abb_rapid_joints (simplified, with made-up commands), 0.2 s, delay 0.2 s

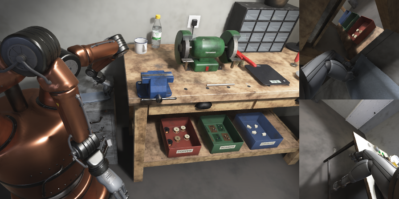R joints -52 66 -26 120 37 -25 1, 428 39 787, 0 0 -100, 100 0 0, 81, tips 13 -10 103, 18 89 104, 3 90 105, -11 90 102. L joints 88 72 -45 99 -57 -71 29, -135 543 633, -7 -8 -99, -59 -80 11, 6, tips 12 -21 104, 18 -39 104, 3 -39 105, -11 -38 102. Torso joints 95. Camera 684 -178 1472, -43 65 -63, 80 59 6
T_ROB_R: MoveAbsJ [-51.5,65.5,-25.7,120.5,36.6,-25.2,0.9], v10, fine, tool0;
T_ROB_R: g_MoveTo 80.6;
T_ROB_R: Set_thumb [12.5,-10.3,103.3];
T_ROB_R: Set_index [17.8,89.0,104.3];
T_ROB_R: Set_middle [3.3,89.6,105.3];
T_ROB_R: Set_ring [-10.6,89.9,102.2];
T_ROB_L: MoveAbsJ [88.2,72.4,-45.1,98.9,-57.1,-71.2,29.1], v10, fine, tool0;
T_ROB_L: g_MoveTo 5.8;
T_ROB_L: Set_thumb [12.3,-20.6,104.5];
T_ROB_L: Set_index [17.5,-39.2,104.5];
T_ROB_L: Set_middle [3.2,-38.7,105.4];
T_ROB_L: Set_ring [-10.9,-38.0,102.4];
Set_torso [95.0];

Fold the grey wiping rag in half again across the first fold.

T_ROB_R: MoveAbsJ [-51.6,65.6,-25.7,120.4,36.8,-25.1,0.9], v10, fine, tool0;
T_ROB_L: MoveAbsJ [88.4,72.3,-45.0,99.0,-57.1,-71.5,29.0], v10, fine, tool0;
T_ROB_L: g_MoveTo 0.0;
T_ROB_L: Set_thumb [13.5,-33.7,102.3];
T_ROB_L: Set_index [17.2,-35.6,103.3];
T_ROB_L: Set_middle [3.2,-35.8,104.4];
T_ROB_L: Set_ring [-10.8,-37.8,102.3];
